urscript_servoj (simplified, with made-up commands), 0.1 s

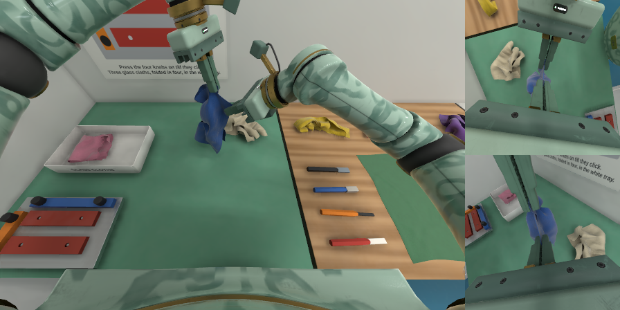R joints 75 33 -59 118 86 -76 36, 505 4 1019, 36 69 -63, 88 -47 0, 2. L joints 108 19 -77 77 149 -122 -14, 525 45 1077, -13 -24 -96, -88 48 0, 2. Torso joints 267. Base. Head 0 55. Camera 168 0 1290, 57 0 -82, 0 -100 0
right: servoj([1.3044, 0.5751, -1.0225, 2.0649, 1.5085, -1.3260, 0.6331])
right: rq_move(251)
left: servoj([1.8862, 0.3374, -1.3359, 1.3514, 2.6052, -2.1233, -0.2490])
left: rq_move(250)
set_torso([0.267])
set_base([0.000, 0.000, 0.0000])
set_head([-0.0014, 0.9596])

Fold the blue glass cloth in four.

right: servoj([1.3011, 0.5780, -1.0247, 2.0662, 1.5073, -1.3276, 0.6332])
right: rq_move(248)
left: servoj([1.8918, 0.3381, -1.3378, 1.3482, 2.6085, -2.1297, -0.2477])
left: rq_move(242)
set_head([-0.0038, 0.9613])
